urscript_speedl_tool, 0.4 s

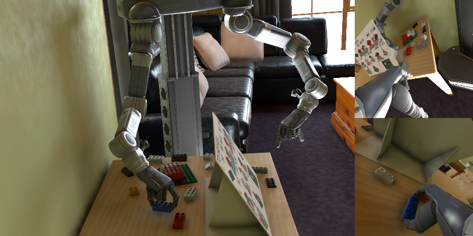R -106 741 1314, 0 100 0, 93 0 -37, 58, tips 15 11 124, 24 84 125, 6 84 125, -9 40 59, -21 39 53. L 400 713 1694, 0 100 0, 92 0 40, 71, tips 15 12 123, 15 -103 124, 6 -44 74, -10 -40 66, -21 -39 59. Base. Camera 777, -2 32 95, 100 8 0

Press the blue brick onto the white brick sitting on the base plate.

speedl(in_tool([0.201, 0.071, -0.091, 0.00, 0.00, 0.45]), a=5) # right
rq_move(142) # right
set_thumb([0.000, 0.000, 0.000]) # right
set_index([0.000, 0.000, 0.000]) # right
set_middle([0.000, 0.000, 0.000]) # right
set_ring([-0.002, 0.004, -0.005]) # right
set_little([-0.001, 0.002, -0.003]) # right
speedl(in_tool([0.001, 0.001, 0.000, 0.00, 0.00, 0.00]), a=5) # left
rq_move(67) # left
set_thumb([0.000, 0.000, 0.000]) # left
set_index([0.000, 0.000, 0.000]) # left
set_middle([0.000, 0.000, 0.000]) # left
set_ring([0.000, 0.000, 0.000]) # left
set_little([0.000, 0.000, 0.000]) # left
set_base([0.000, 0.000, 0.000])
